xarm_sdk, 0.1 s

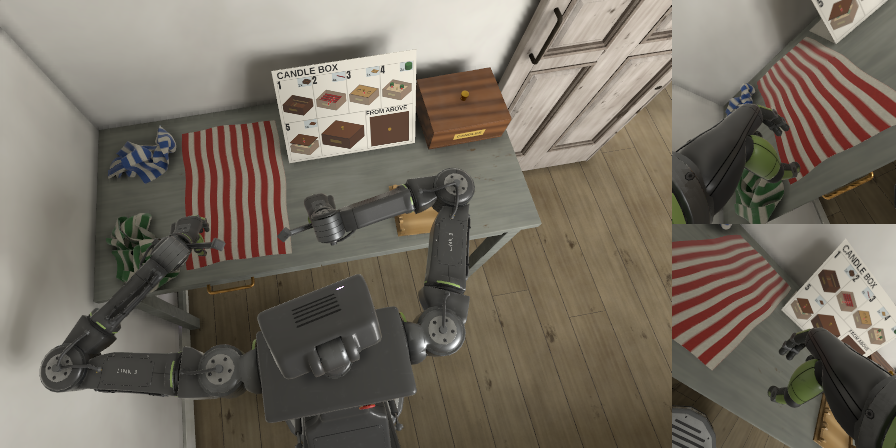R 406 -13 958, -3 -1 -100, 99 10 -3, 53, tips 15 13 124, 24 81 125, 6 81 125, -10 40 66, -21 39 60. L 408 300 954, -3 0 -100, -100 5 3, 53, tips 15 -13 125, 24 -81 126, 6 -81 125, -10 -40 66, -21 -39 60. Base. Camera -38 -5 2052, 36 -5 -93, -18 -98 -2
right.set_servo_cartesian([405.8, -12.8, 957.8, -178.3, 0.6, 95.7])
right.set_gripper_position(472)
right.move_thumb(15.2, 12.9, 124.3)
right.move_index(23.9, 81.4, 125.5)
right.move_middle(5.8, 81.1, 125.4)
right.move_ring(-9.7, 40.2, 66.4)
right.move_little(-20.8, 38.6, 59.7)
left.set_servo_cartesian([407.8, 299.8, 953.6, 178.6, -0.1, -92.6])
left.set_gripper_position(470)
left.move_thumb(15.1, -13.0, 124.5)
left.move_index(23.9, -81.2, 125.8)
left.move_middle(6.4, -81.0, 125.5)
left.move_ring(-9.9, -40.1, 66.4)
left.move_little(-20.9, -39.2, 59.6)
base.move(0.0, 0.0, 0.0)

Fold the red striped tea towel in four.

right.set_servo_cartesian([408.2, 21.2, 943.9, -180.0, 0.5, 95.8])
right.set_gripper_position(459)
right.move_thumb(15.1, 13.9, 124.3)
right.move_index(23.9, 81.0, 125.5)
right.move_middle(5.9, 80.9, 125.3)
right.move_ring(-9.8, 41.0, 66.0)
right.move_little(-21.3, 38.5, 59.5)
left.set_servo_cartesian([411.3, 325.4, 938.0, 180.6, -0.2, -91.6])
left.set_gripper_position(447)
left.move_thumb(15.1, -15.9, 124.0)
left.move_index(23.9, -79.8, 125.3)
left.move_middle(6.4, -79.0, 125.0)
left.move_ring(-9.9, -40.2, 66.1)
left.move_little(-20.9, -39.0, 59.2)
base.move(0.1, -0.2, 0.0)
